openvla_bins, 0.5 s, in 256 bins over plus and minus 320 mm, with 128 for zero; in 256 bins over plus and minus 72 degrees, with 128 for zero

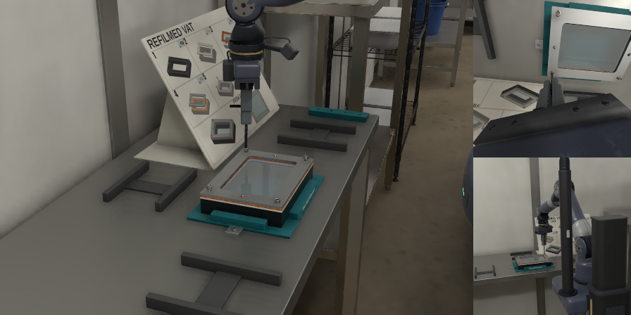R 19 -80 1172, 0 92 40, 2 40 -92, 4. Base. Camera 1382, -1 -91 -40

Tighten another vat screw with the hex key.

128 124 126 127 72 103 0 128 128 128
